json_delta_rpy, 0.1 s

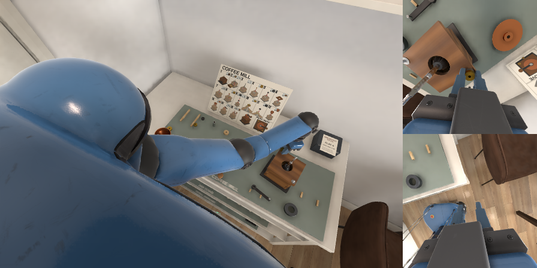R 365 -404 173, 26 2 -97, 9 -100 0, 28. L 639 14 143, 1 -1 -100, 68 74 0, 23. Base. Camera 80 47 882, 40 37 -84, 67 -74 0

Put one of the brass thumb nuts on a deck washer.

{"left": {"position": {"x": 0.1, "y": 0.3, "z": -0.8}, "rotation": {"roll": 0.2, "pitch": 0.2, "yaw": -6.0}, "grip": 0.19}}
